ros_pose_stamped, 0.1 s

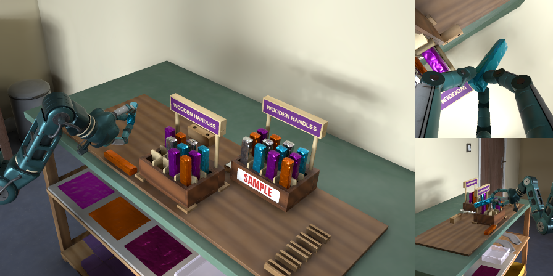R 515 86 197, 64 72 -26, -18 48 86, 19, tips 0 -22 152, 7 4 150, -21 12 151. Base. Camera 436 -1001 834, 23 80 -55, 96 -26 2
pose: {position: {x: 0.5148, y: 0.0863, z: 0.1967}, orientation: {x: 0.103, y: 0.788, z: 0.501, w: 0.343}}
gripper: {position: 0.0192}
thumb: {thumb_x: 0.0000, thumb_y: -0.0218, thumb_z: 0.1517}
index: {index_x: 0.0071, index_y: 0.0041, index_z: 0.1501}
middle: {middle_x: -0.0205, middle_y: 0.0119, middle_z: 0.1515}
base: {forward: 0.0000, left: 0.0000, turn_left: 0.000}

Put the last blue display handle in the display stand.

pose: {position: {x: 0.5123, y: 0.0546, z: 0.2105}, orientation: {x: -0.037, y: 0.823, z: 0.417, w: 0.383}}
gripper: {position: 0.0042}
thumb: {thumb_x: -0.0010, thumb_y: -0.0041, thumb_z: 0.1429}
index: {index_x: 0.0030, index_y: 0.0010, index_z: 0.1480}
middle: {middle_x: -0.0026, middle_y: -0.0071, middle_z: 0.1385}
base: {forward: 0.0001, left: 0.0000, turn_left: 0.000}
